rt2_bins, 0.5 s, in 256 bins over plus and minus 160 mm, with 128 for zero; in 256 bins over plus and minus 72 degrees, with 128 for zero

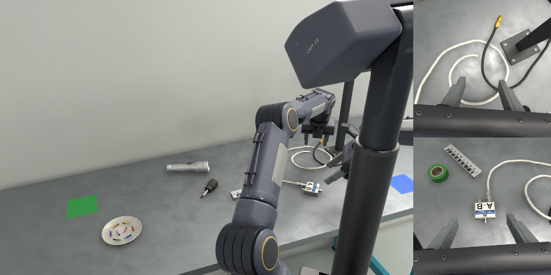R 549 73 97, -3 63 -78, 100 4 0, 84. L 732 146 95, 36 5 -93, 15 -99 0, 56. Camera -459 33 802, 78 37 -50, 40 -92 -6

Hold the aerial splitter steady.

0 129 135 106 129 129 126 60 136 128 105 128 128 128 124
